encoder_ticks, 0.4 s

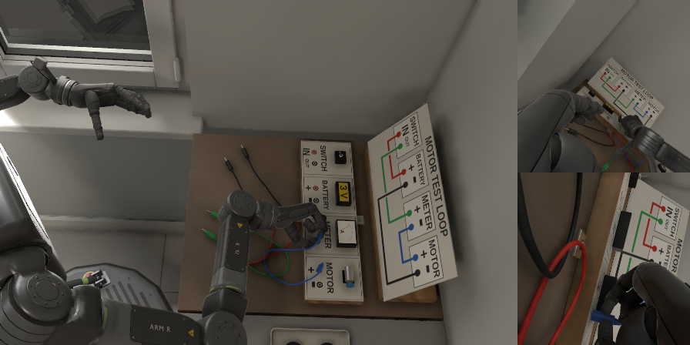R joints 48 28 -73 83 -18 -82 29, 580 -253 38, 28 -83 -48, 96 28 7, 0, tips 14 37 106, 18 57 109, 7 45 63, -10 43 56, -22 42 51. L joints -30 36 12 131 106 -36 15, 308 166 190, 7 -99 -15, -100 -7 -6, 96, tips 15 12 123, 21 -106 124, 4 -106 125, -13 -107 122, -28 -104 102. Torso joints 320. Base. Camera 132 -564 1202, 31 40 -86, 84 -54 6
2590,2361,1217,2996,1843,1118,2375,0,14,37,106,18,57,109,7,45,63,-10,43,56,-22,42,51,1711,2462,2186,3540,3259,1641,2216,96,15,12,123,21,-106,124,4,-106,125,-13,-107,122,-28,-104,102,320,0,0,2048

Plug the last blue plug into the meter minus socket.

2594,2363,1220,3009,1852,1107,2360,4,14,34,106,18,59,109,7,45,63,-10,43,56,-22,42,51,1709,2462,2188,3542,3260,1640,2215,96,15,12,123,21,-106,124,4,-106,125,-13,-107,122,-28,-104,102,320,0,0,2048
